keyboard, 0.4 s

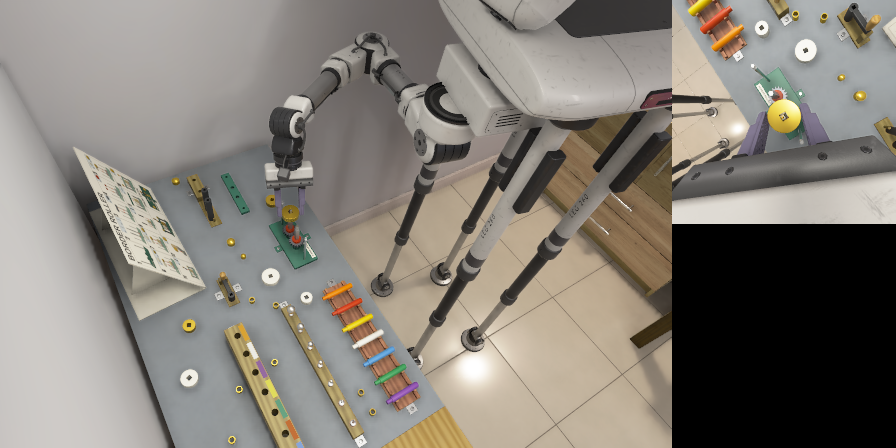R -25 936 717, 7 91 -42, -99 0 -17, 44. Base. Camera 1056, 8 81 59, 100 -10 0

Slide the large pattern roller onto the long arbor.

> f6 x10
